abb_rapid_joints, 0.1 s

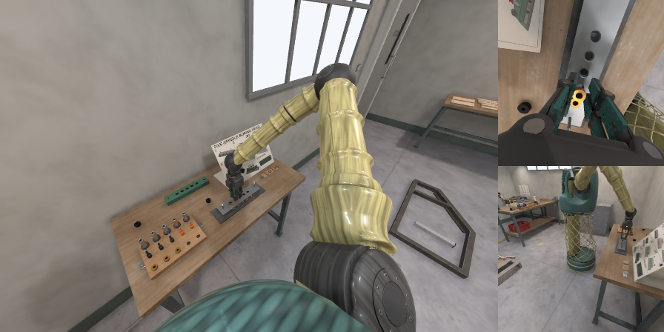R joints 127 51 17 116 -84 -44 -44, 612 -401 896, 0 0 -100, -100 -1 0, 22. Torso joints 750. Base. Camera 114 -57 1608, 57 -51 -64, -66 -75 0
MoveAbsJ [127.1,51.4,17.5,115.5,-83.6,-44.0,-44.0], vmax, fine, tool0;
g_MoveTo 22.4;
Set_torso [749.8];
Set_base [0.0,0.0,0.0];

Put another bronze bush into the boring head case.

MoveAbsJ [126.4,51.2,17.4,115.2,-83.9,-43.4,-43.8], vmax, fine, tool0;
g_MoveTo 0.0;
